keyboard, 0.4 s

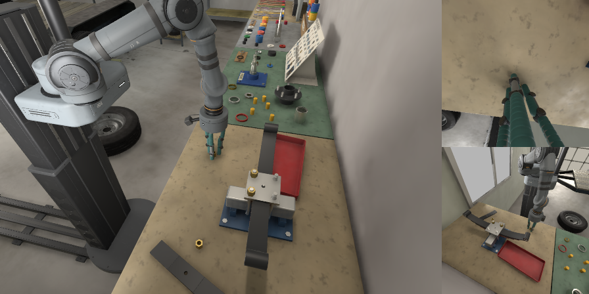R -18 653 673, -1 100 0, 73 0 -68, 30. Base. Camera 669, 1 68 73, 100 -2 0

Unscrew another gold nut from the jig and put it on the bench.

> d7 r42 s13 e18
